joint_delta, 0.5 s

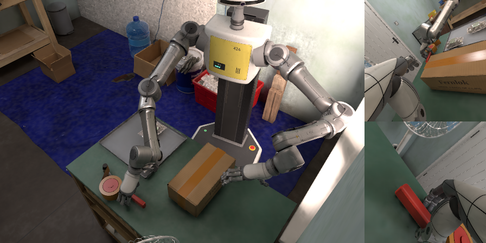R joints 68 22 -78 47 44 -50 49, 869 -157 789, 1 -18 -98, 100 8 -1, 46, tips 14 20 134, 24 82 136, 6 82 135, -12 82 131. L joints 47 67 -37 100 102 -57 -30, 671 299 962, 8 -15 -98, -46 87 -17, 104, tips 6 39 115, 25 -142 112, 6 -143 113, -11 -143 108. Torso joints 699. Base. Camera 1318 389 2003, -59 -33 -73, -47 88 -3

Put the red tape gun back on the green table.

R547579536650522385508512t499492500i500507500m500507500r500508500 Lt500501499i500500500m500500500r500500500 B500500500
